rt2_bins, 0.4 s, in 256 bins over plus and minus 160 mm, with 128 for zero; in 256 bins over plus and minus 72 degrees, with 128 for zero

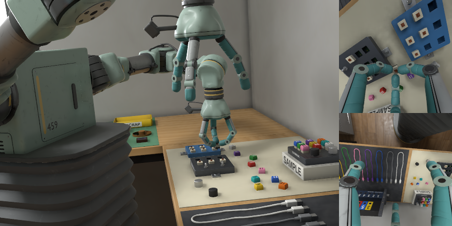R 453 -18 286, 0 0 -100, 0 100 0, 142, tips 0 -82 147, 71 41 147, -71 41 147. L 354 417 46, 0 0 -100, -42 91 0, 13, tips 0 14 133, 13 -7 134, -13 -7 133. Base. Camera 662 -716 374, -37 91 -18, 93 36 -9

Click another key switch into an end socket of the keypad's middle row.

0 128 128 128 128 128 128 0 128 128 128 128 128 128 128 128 128 142 96 120 128 128 128 255 128 127 127 127 129 126 129 129 126 128 128 128
